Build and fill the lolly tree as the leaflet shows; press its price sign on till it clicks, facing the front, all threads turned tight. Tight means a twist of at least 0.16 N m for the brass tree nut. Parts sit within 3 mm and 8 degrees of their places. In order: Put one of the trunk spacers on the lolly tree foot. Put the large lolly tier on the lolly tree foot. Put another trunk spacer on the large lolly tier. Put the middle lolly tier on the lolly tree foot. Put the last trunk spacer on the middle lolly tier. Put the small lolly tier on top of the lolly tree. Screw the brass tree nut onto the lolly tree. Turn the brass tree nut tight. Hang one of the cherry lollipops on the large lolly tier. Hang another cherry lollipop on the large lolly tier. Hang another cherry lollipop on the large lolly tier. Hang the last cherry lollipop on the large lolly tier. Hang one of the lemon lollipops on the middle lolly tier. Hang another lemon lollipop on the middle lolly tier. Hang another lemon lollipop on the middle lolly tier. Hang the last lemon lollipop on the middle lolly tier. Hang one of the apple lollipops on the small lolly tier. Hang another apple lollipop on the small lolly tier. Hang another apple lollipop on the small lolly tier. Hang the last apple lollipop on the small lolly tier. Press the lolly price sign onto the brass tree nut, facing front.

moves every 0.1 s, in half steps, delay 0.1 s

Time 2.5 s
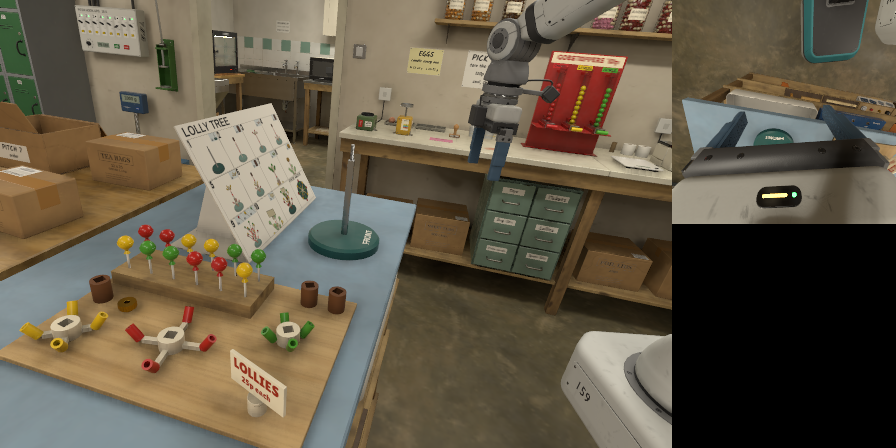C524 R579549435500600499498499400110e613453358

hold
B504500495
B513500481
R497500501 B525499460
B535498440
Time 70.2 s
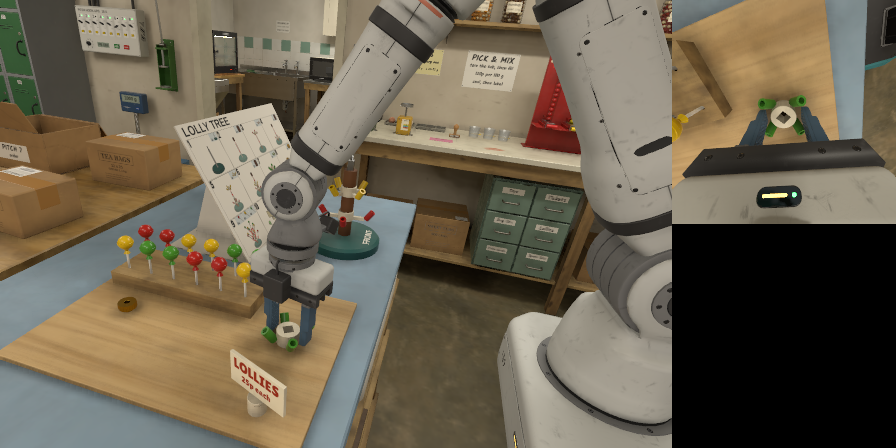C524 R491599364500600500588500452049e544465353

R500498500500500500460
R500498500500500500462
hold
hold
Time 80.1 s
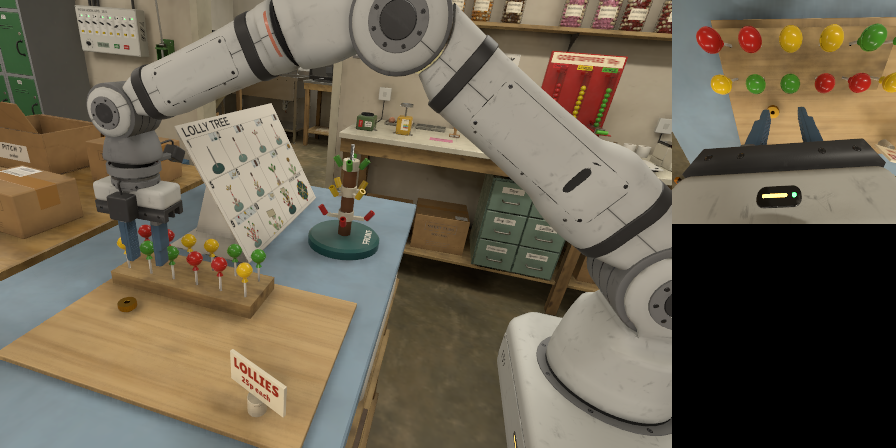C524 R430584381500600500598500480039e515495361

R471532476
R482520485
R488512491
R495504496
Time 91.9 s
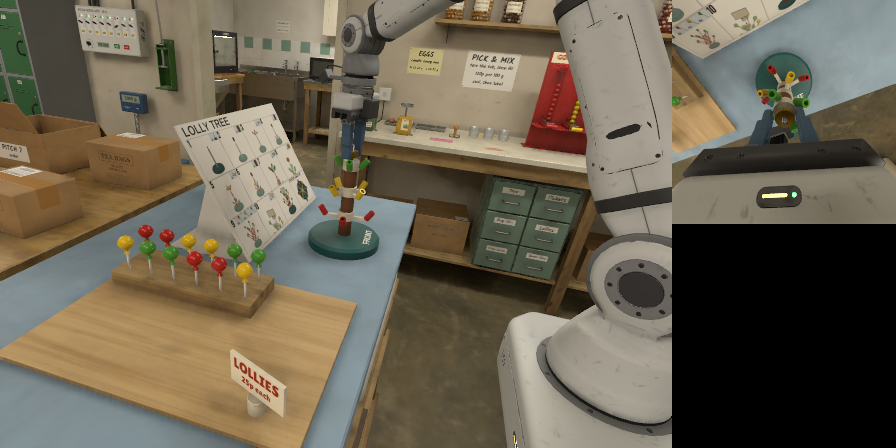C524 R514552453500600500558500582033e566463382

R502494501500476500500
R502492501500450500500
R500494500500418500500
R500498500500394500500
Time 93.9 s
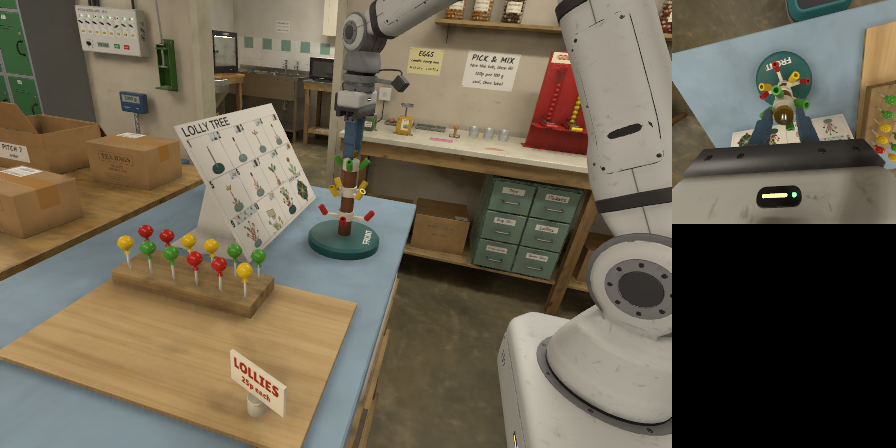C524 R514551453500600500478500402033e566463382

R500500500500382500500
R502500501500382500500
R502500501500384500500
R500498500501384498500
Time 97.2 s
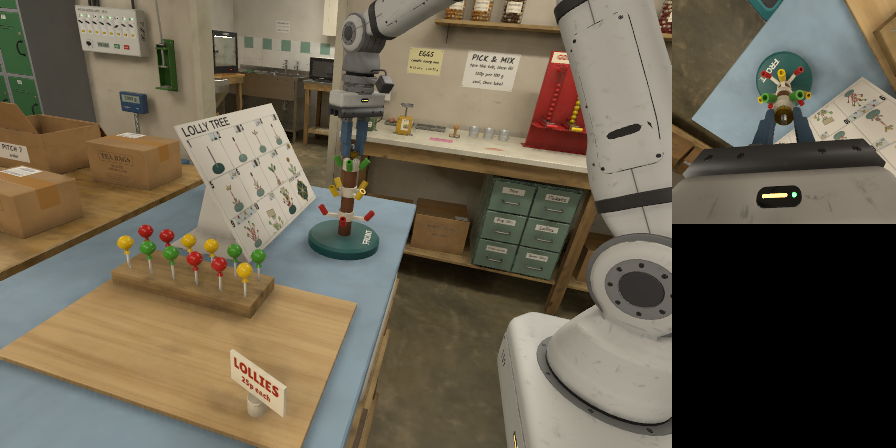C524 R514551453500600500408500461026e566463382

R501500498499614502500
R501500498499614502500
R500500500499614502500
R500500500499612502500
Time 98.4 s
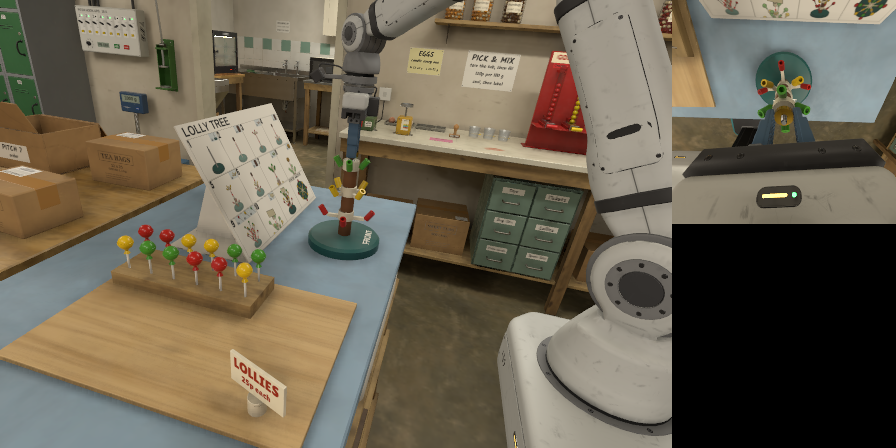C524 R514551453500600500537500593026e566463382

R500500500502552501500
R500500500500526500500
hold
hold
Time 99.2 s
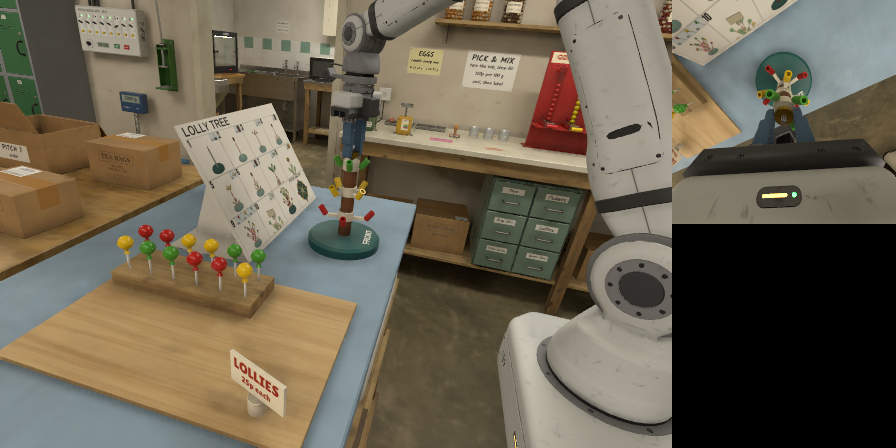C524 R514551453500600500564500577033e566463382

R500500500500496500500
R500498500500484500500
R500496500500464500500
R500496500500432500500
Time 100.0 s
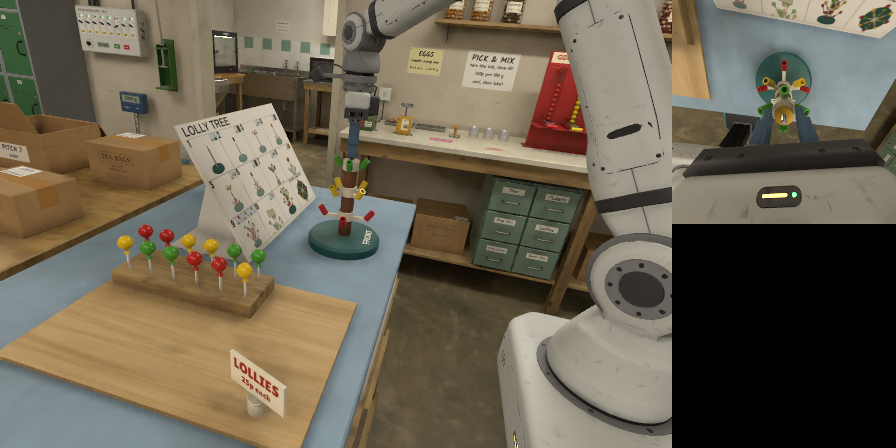C524 R514551453500600500486500599032e566463382

R500500500500380500500
R500500500500380500500
R500500500500382500500
R501500498500382500500
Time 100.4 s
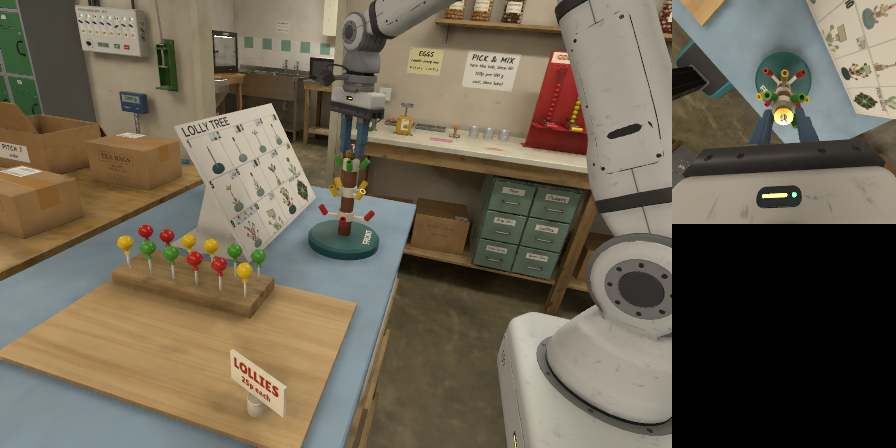C524 R514551453500600500418500557032e566463382

R500500500501382498500
R500500500501380498500
R500500500501380498500
R500500500500382500500
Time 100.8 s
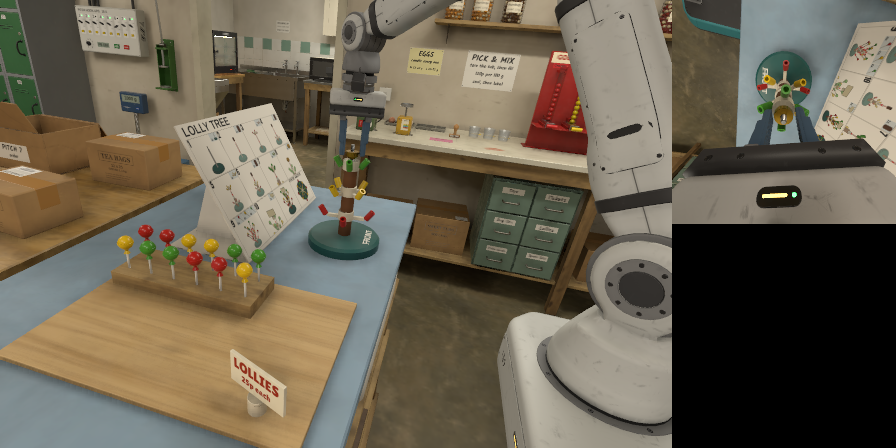C524 R514551453500600500402500479032e566463382

R500498500500382500500
R502498501500382500500
R500500500501380498500
R500500500501380498500
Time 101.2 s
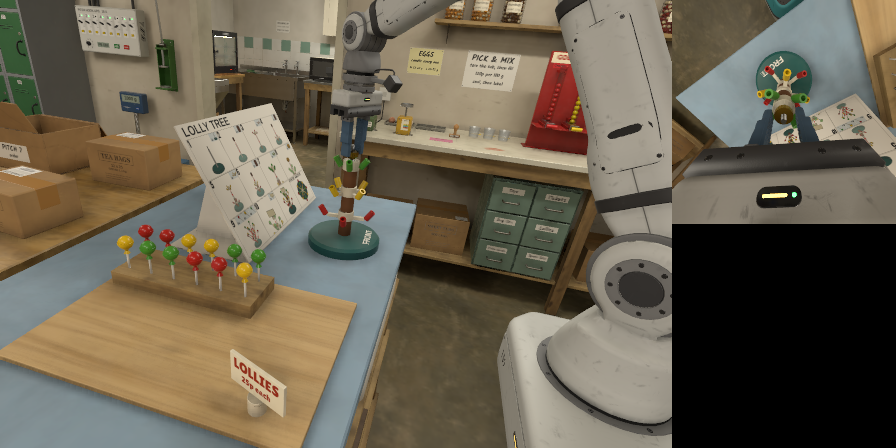C524 R514551453500600500448500414032e566463382

R500500500501382498500
R500500500500382500500
R500500500500382500500
R500500500500380500500
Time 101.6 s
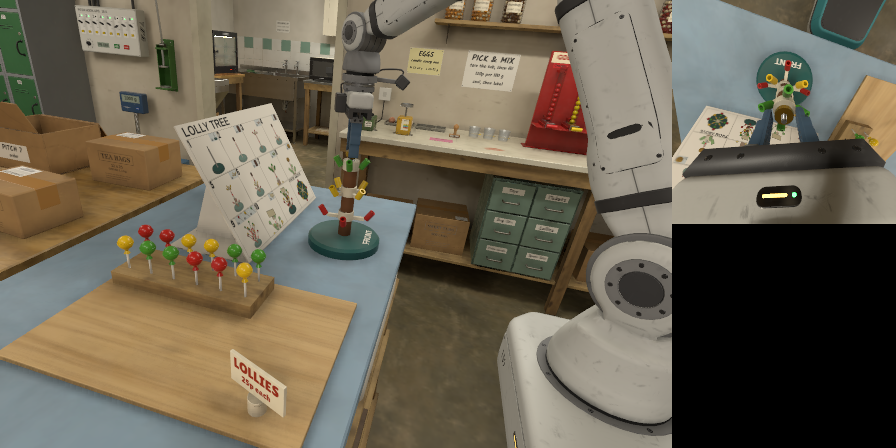C524 R514551453500600500527500404032e566463382

R500500500501382498500
R500500500501382498500
R501500498500386500500
R501500498500410500500
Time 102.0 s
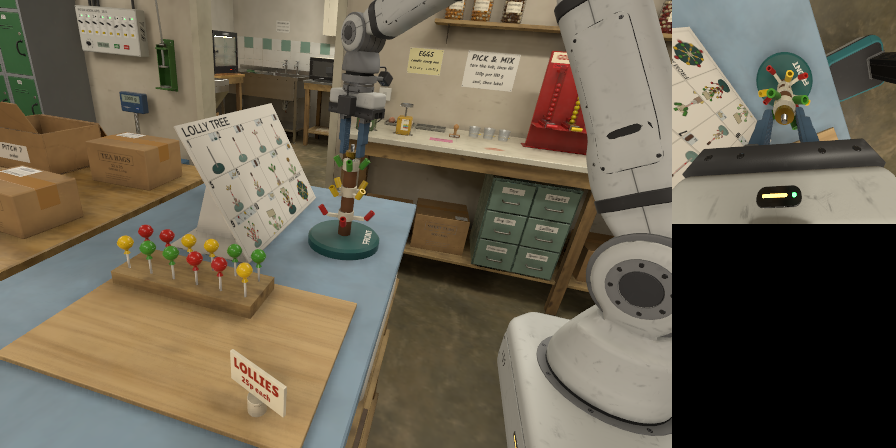C524 R514551453500600500588500453032e566463382

R502502501500442500500
R500502500500472500500
R500502500500490500500
hold
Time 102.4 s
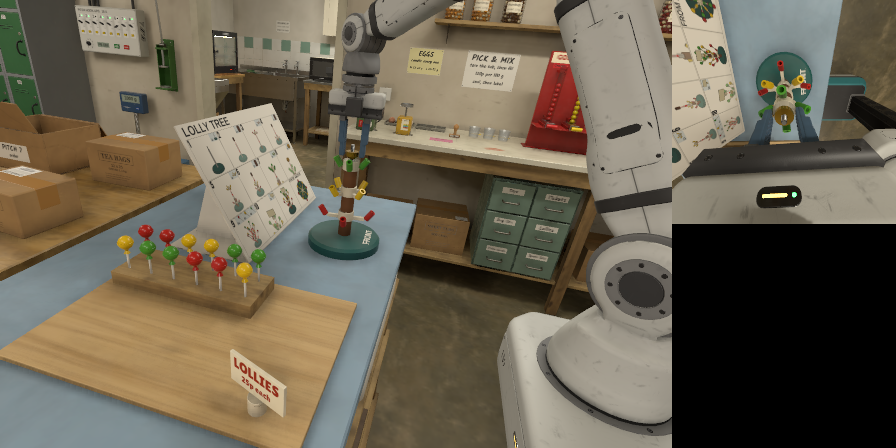C524 R514551453500600500598500479032e566463382

R500500500500500500467
hold
hold
hold
hold
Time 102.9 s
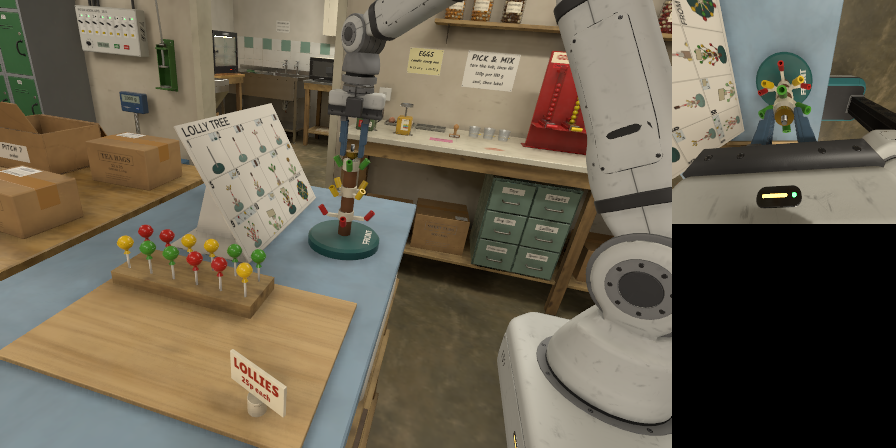C524 R514551453500600500598500479026e566463382

hold
R500498500500506500500
R500498500500534500500
R500498500500566500500
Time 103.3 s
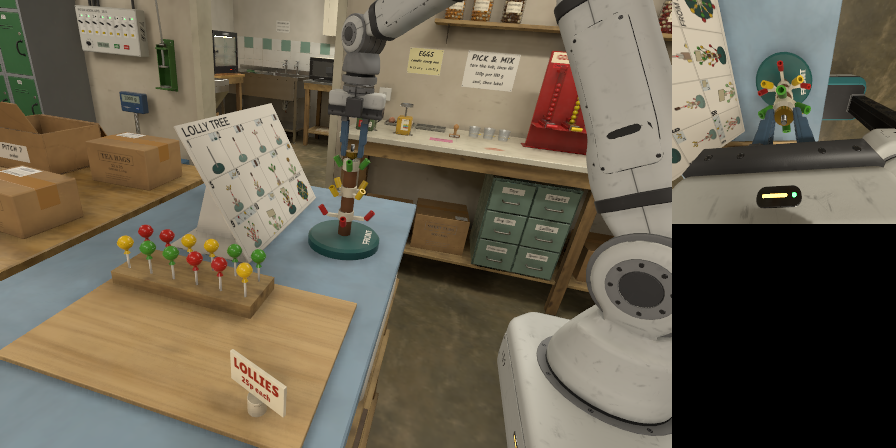C524 R514551453500600500596500471025e566463382

R500498500500592500500
R500498500500606500500
R500498500500612500500
R500498500500614500500
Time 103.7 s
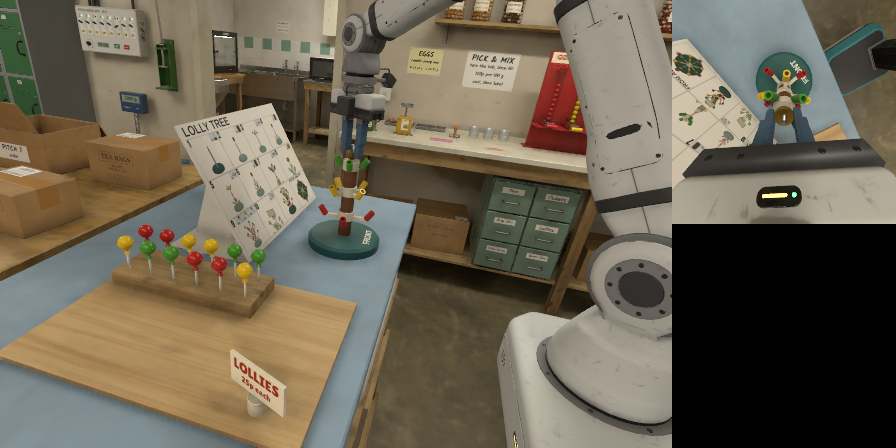C524 R514551453500600500555500417025e566463382

R500498500500614500500
R500498500502614501500
R500498500502612501500
R500498500499612502500
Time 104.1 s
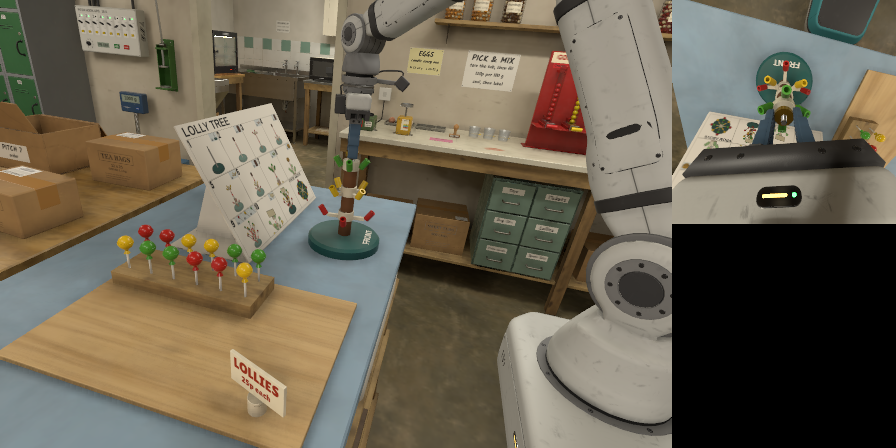C524 R514551453501600500481500402025e566463382

R500498500499614502500
R500498500502614501500
R500498500500614500500
R500498500499614502500
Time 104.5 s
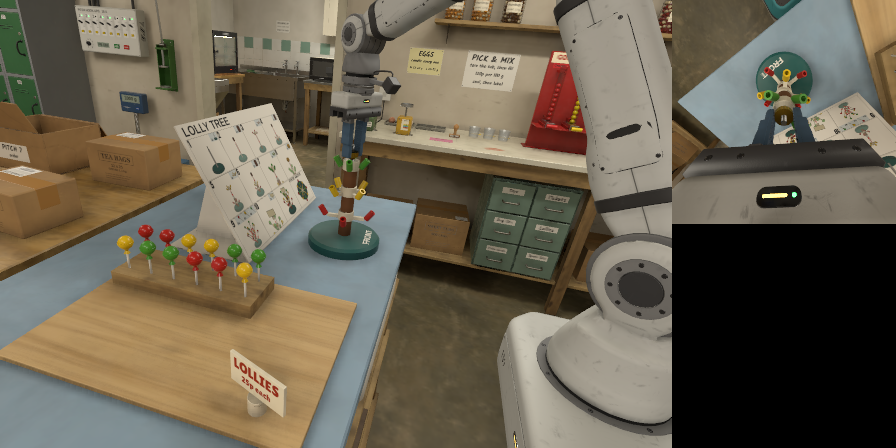C524 R514551453500600500417500444025e566463382

R500498500500614500500
R500498500500612500500
R500498500501612503500
R500498500502614501500
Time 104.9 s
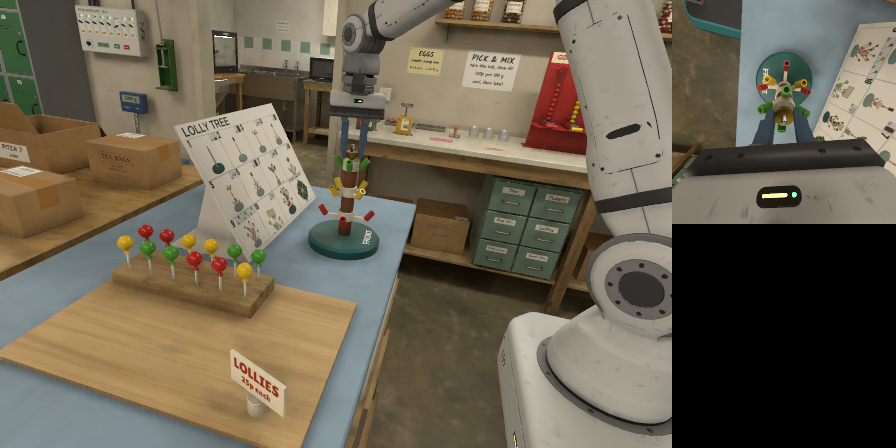C524 R514551453500600500402500518025e566463382

R500498500500614500500
R500500500499614502500
R500498500499614502500
R500498500499614502500
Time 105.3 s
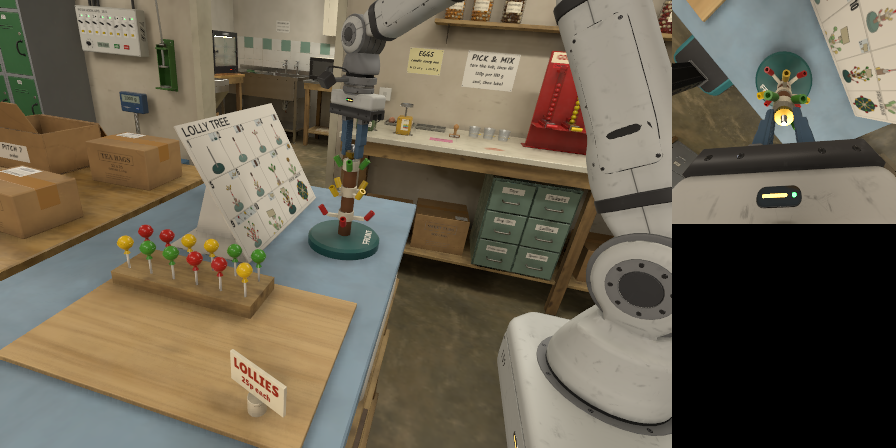C524 R514552453500600500443500582025e566463382

R500498500502612501500
R500498500502612501500
R500498500500614500500
R500498500500610500500
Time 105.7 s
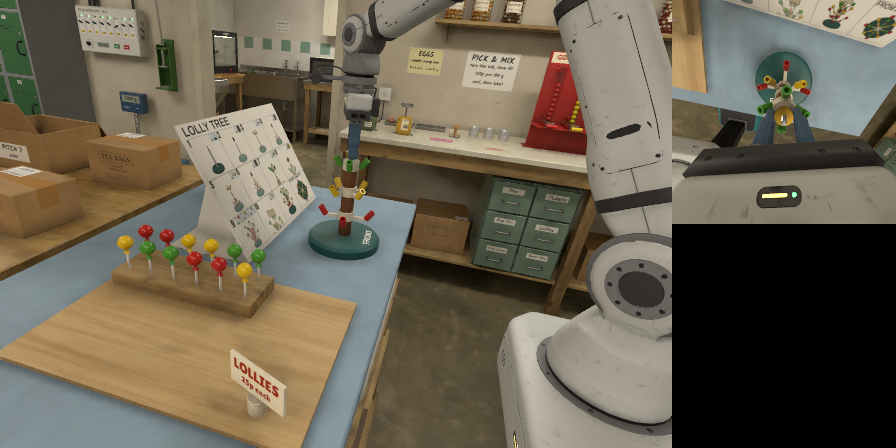C524 R514552453500600500518500598025e566463382

R500498500502592501500
R500498500502568501500
R500498500502538501500
R500498500500516500500
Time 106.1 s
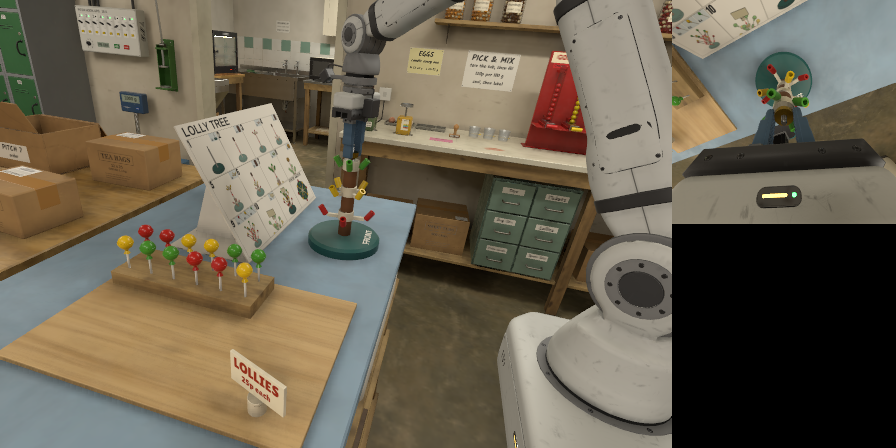C524 R514552453500600500563500578025e566463382

hold
hold
R500498500500500500510
R500498500500500500508
hold
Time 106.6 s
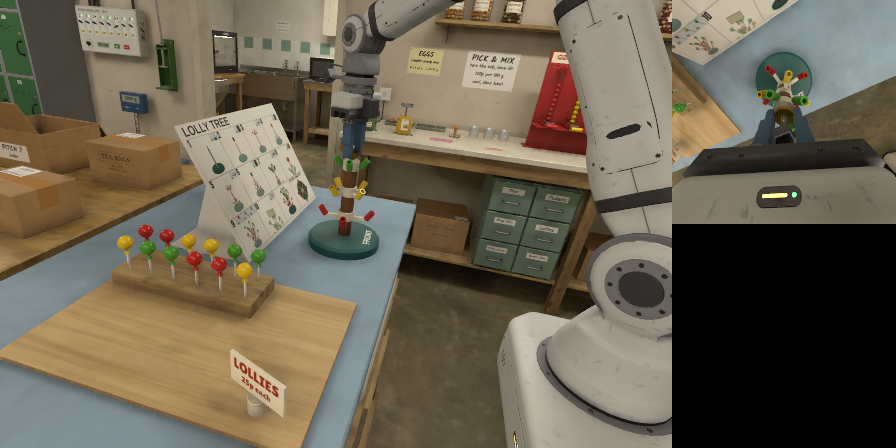C524 R514551453500600500564500577028e566463382

hold
R500500500500496500500
R500498500500484500500
R500496500500464500500
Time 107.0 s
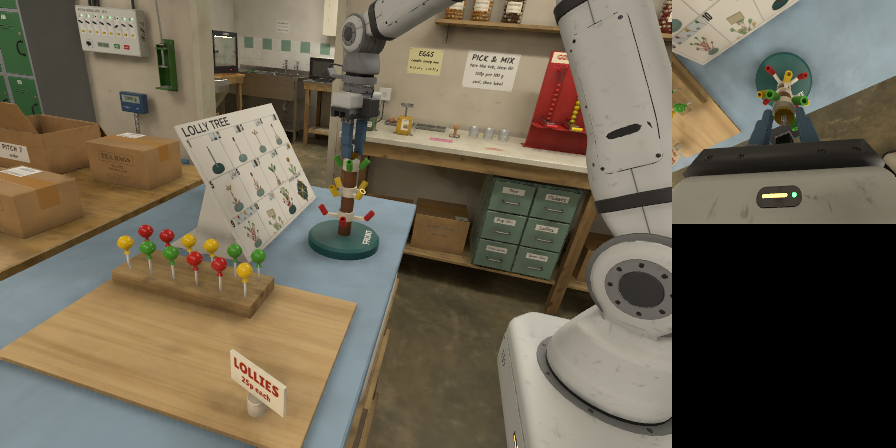C524 R514551453500600500562500578033e566463382

R500496500500432500500
R500496500500402500500
R500498500500386500500
R500500500500382500500
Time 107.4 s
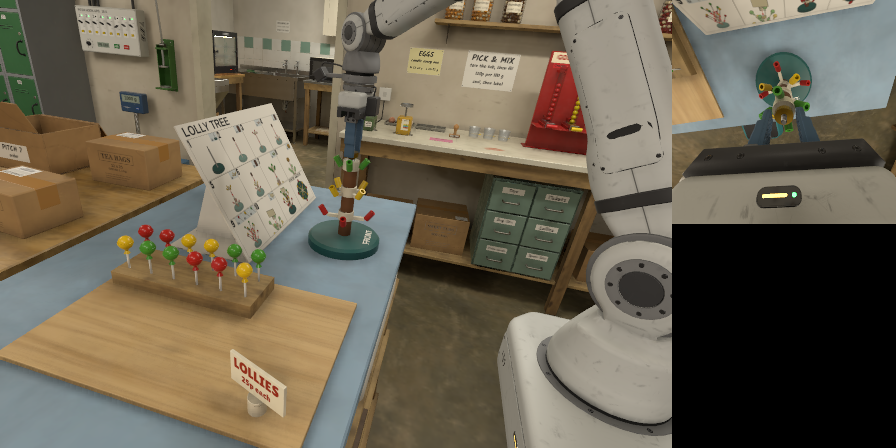C524 R514551453500600500516500599033e566463382

R500500500500382500500
R500500500500382500500
R500500500500382500500
R501500498500380500500
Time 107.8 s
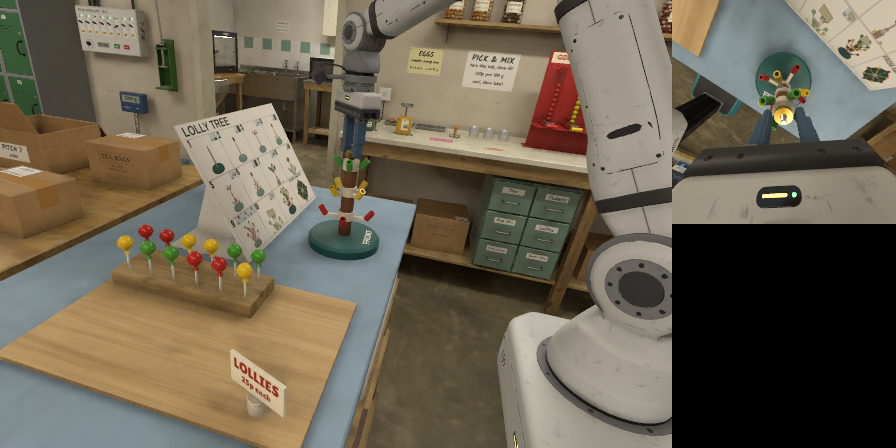C524 R514551453500600500439500579033e566463382

R500500500501380498500
R500498500501382498500
R500500500500382500500
R500500500500382500500
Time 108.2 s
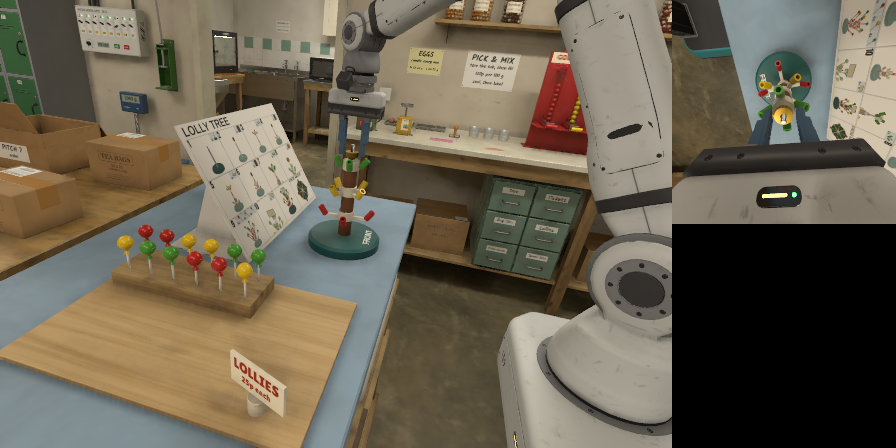C524 R514551453500600500400500510033e566463382

R502500501500382500500
R500498500501380498500
R500500500501380498500
R500500500500382500500
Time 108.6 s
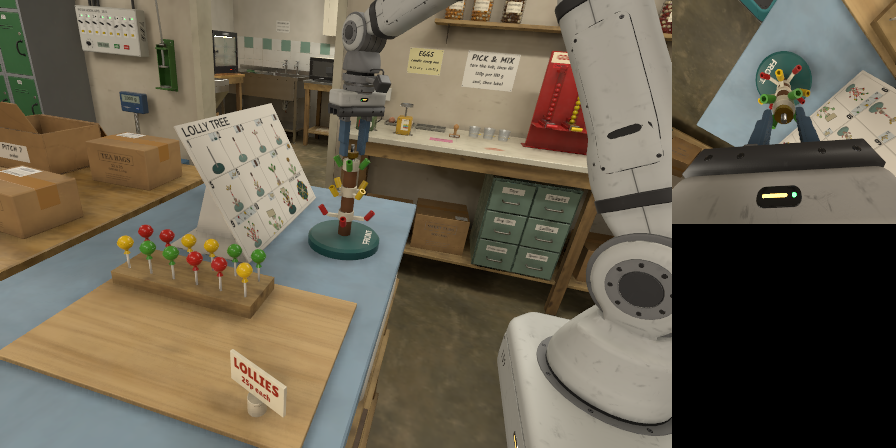C524 R514551453500600500425500434033e566463382

R500500500500382500500
R500500500500382500500
R501500498501382498500
R501500498501382498500
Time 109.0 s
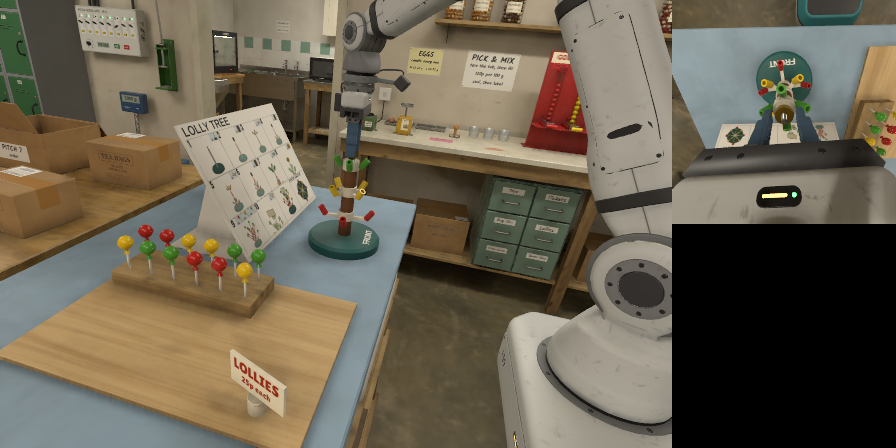C524 R514551453500600500497500400033e566463382

R500498500500380500500
R500498500500380500500
R502500501500382500500
R500500500501386498500
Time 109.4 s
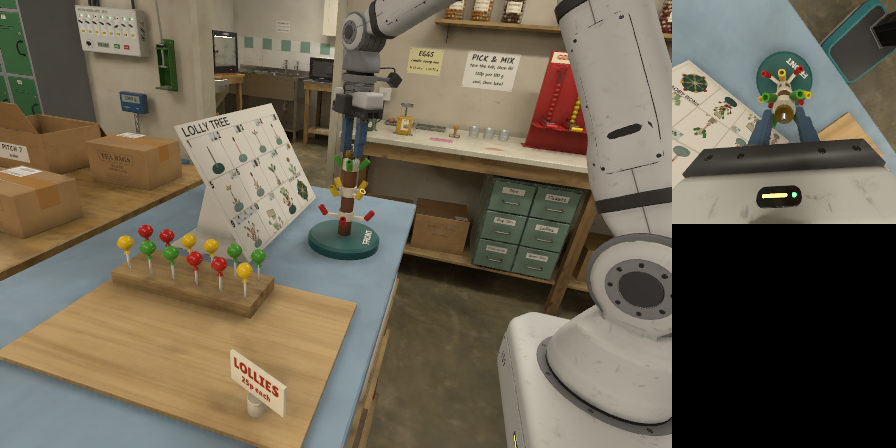C524 R514551453500600500571500430033e566463382

R500502500500412500500
R500506500500442500500
R502506501500472500500
R500502500
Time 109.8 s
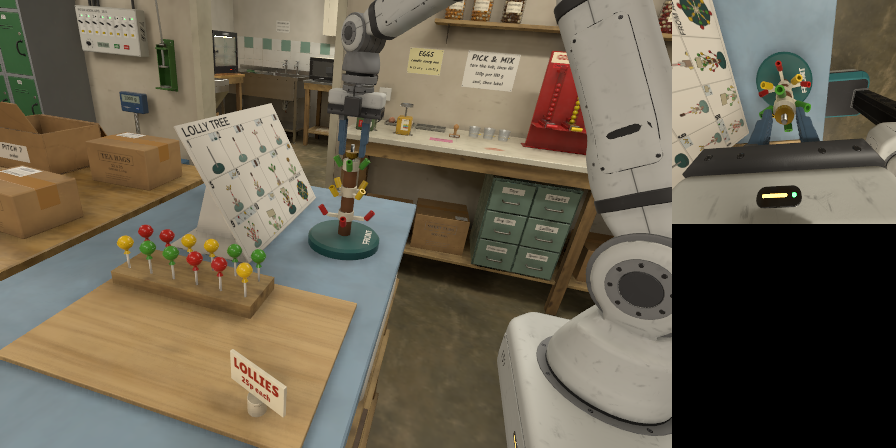C524 R514551453500600500597500477033e566463382

hold
R500498500500500500467
hold
hold
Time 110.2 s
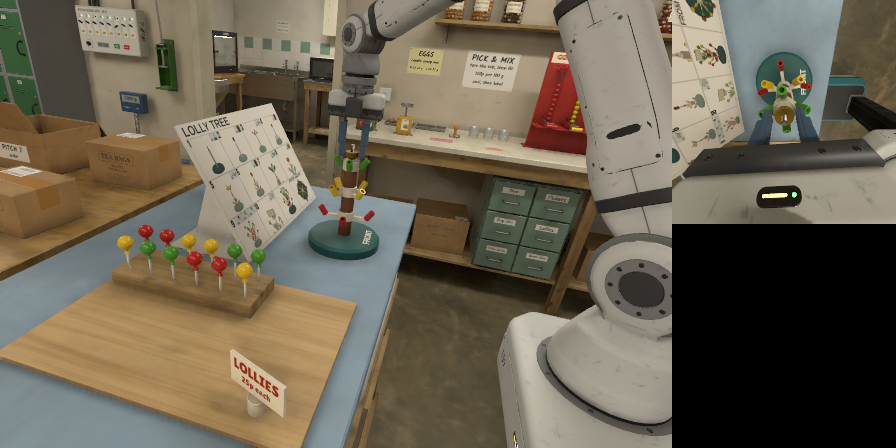C524 R514551453500600500598500479030e566463382

hold
R500500500500506500500
R500500500500534500500
R500500500500566500500
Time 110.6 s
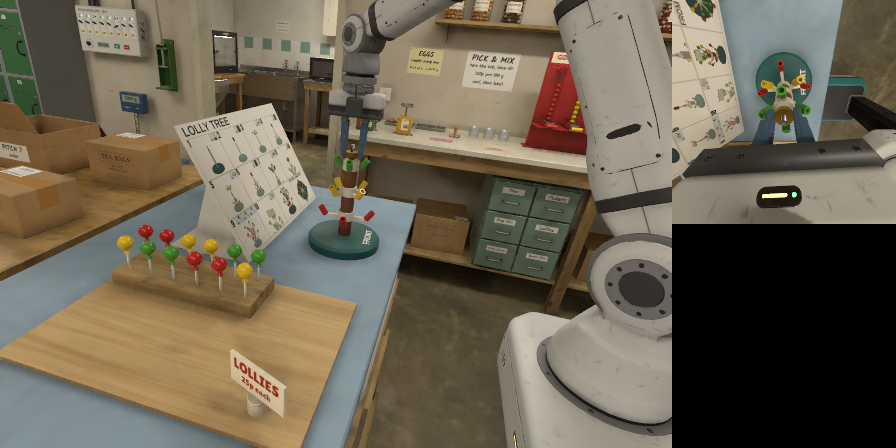C524 R514551453500600500597500476025e566463382

R500500500500592500500
R500500500500606500500
R500500500502612501500
R500500500502614501500
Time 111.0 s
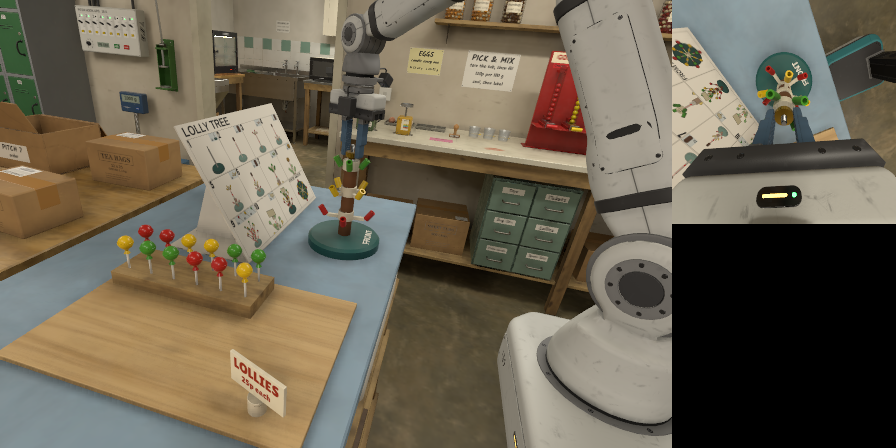C524 R514551453500600500563499423025e566463382

R500500500499614502500
R500500500499614502500
R500500500502612501500
R500500500500612500500
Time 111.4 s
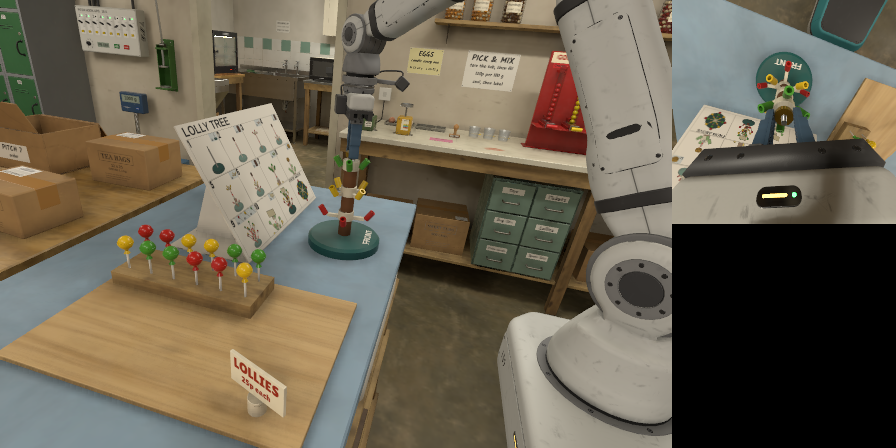C524 R514551453500600500500500400025e566463382

R500500500500614500500
R500500500500614500500
R500500500499614502500
R500500500502614501500
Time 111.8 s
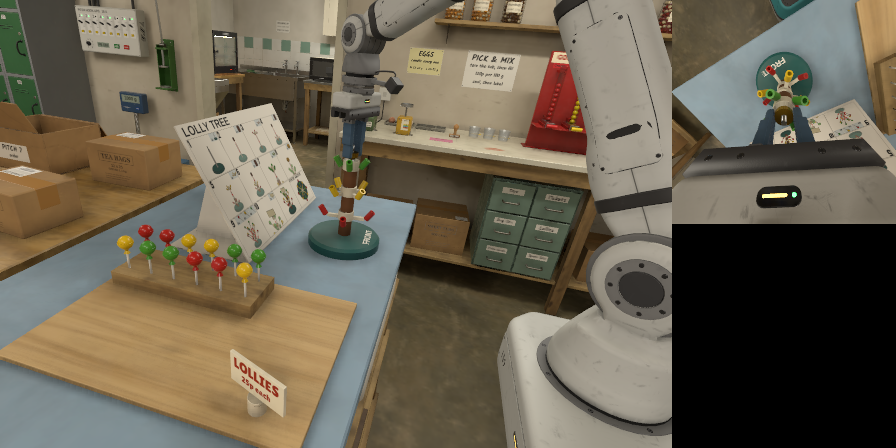C524 R514552453500600500423500436025e566463382

R500500500502614501500
R500500500499612502500
R500500500499612502500
R500500500499614502500
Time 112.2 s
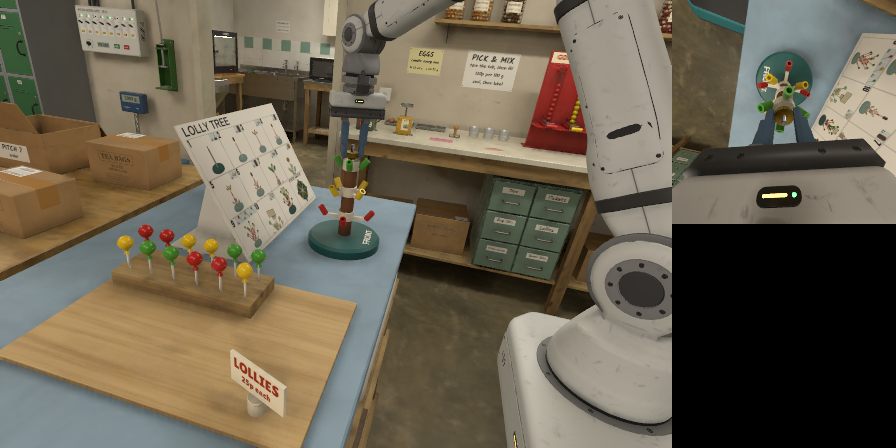C524 R514552453500600500400500508025e566463382

R500500500500614500500
R500500500502614501500
R500500500502614501500
R500500500501614503500
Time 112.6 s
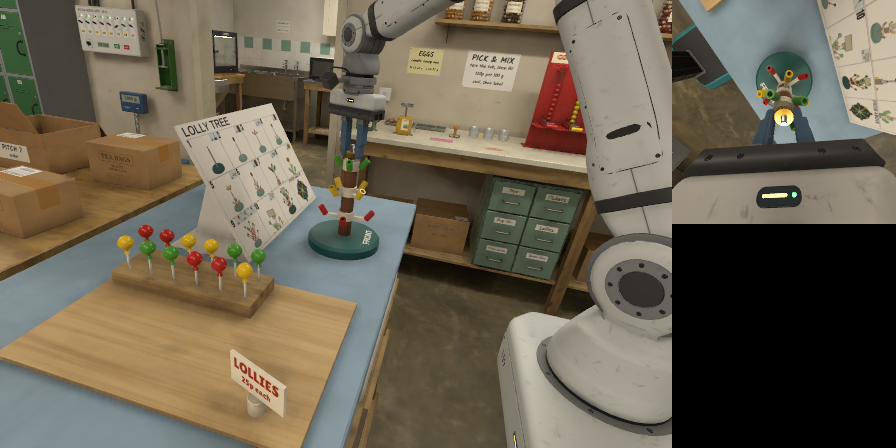C524 R514552453500600500436500576025e566463382

R500500500501612503500
R500500500500612500500
R500500500500614500500
R500500500500610500500
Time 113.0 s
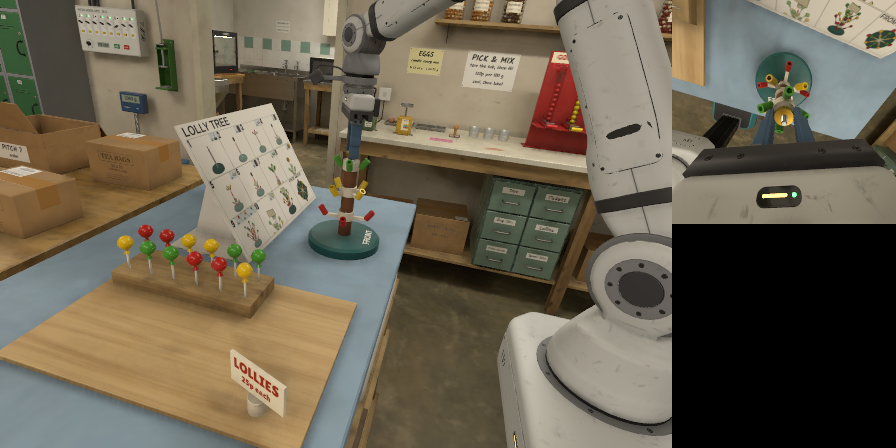C524 R514552453500600500508500600025e566463382

R500500500500592500500
R500500500502570501500
R500500500502540501500
hold
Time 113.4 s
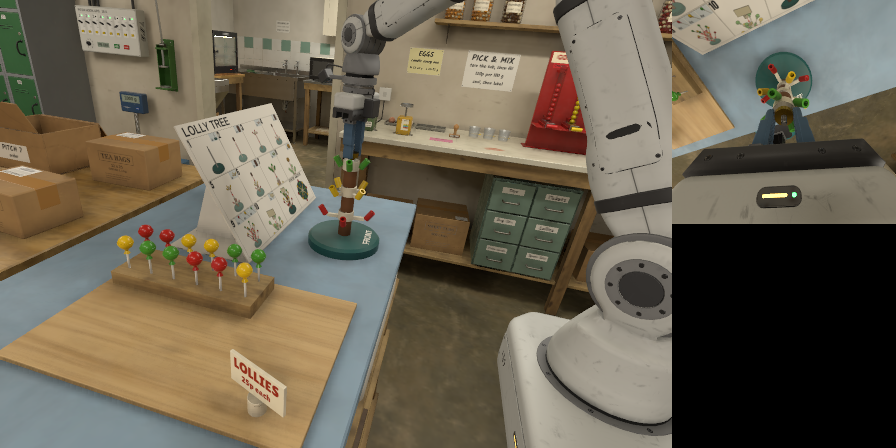C524 R514552453500600500559500581025e566463382

hold
hold
R500500500500500500510
R500500500500500500508
hold
